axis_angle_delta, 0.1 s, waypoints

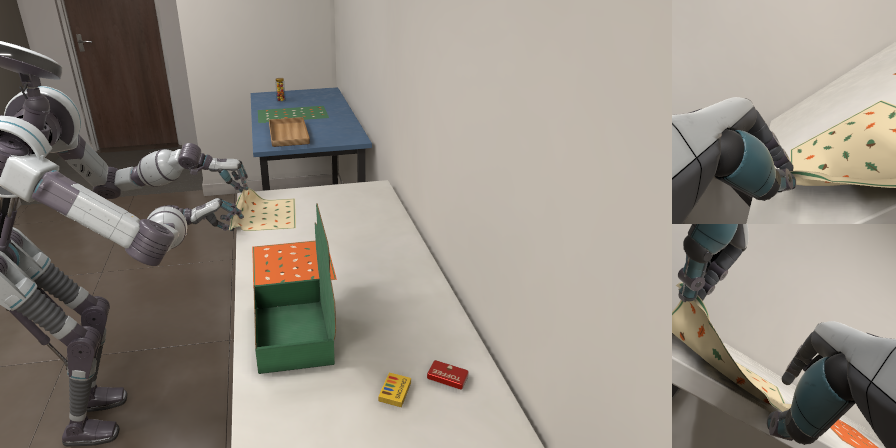R 691 110 29, 77 -1 -64, 64 -1 77, 25, tips 22 26 153, 22 90 155, 9 54 93. L 735 305 90, 45 -1 -89, -89 1 -45, 0, tips 22 -47 154, 26 -65 155, 9 -56 78. Base. Camera 795 -1890 1041, 13 87 -47, 99 -16 -3

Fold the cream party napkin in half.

right position: -0.1 0.0 0.1; rotation: 0.02 -0.57 -0.82 0.1; gripper: 2.2; thumb: 0.0 0.3 0.0; index: 0.1 -0.4 -0.1; middle: 0.0 0.0 -0.2
left position: 0.0 0.0 0.0; rotation: 0.23 -0.79 -0.57 0.2; gripper: 0.0; thumb: 0.1 -1.6 -0.5; index: 0.2 1.6 -0.6; middle: 0.0 0.0 0.0
base: 0.0 0.0 0.0
